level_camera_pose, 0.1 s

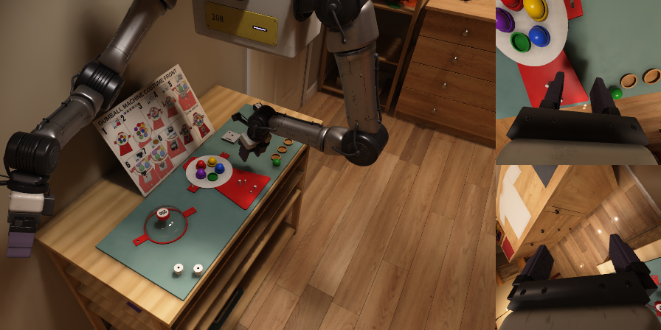R -440 627 444, -22 78 -59, -49 44 76, 94. L 9 903 1004, -23 96 17, 82 9 57, 46. Base. Camera 999, 0 69 72, 100 0 0
R390657361478578441451544576094 L502726501477596517582509557046 B500500500

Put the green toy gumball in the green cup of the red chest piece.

L516728503482596519579503561046
